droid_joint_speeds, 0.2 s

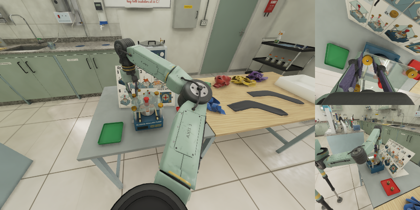R joints 39 105 -75 82 -77 107 -153, 773 35 958, 0 0 -100, 34 -94 0, 25. Torso joints 571. Base. Camera 240 -15 1310, 75 -13 -65, -18 -98 0

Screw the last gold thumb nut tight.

[0.04, 0.16, -0.18, 0.00, 0.17, -0.16, 2.04, 0.87, 0.000, 0.000, 0.000, 0.00]
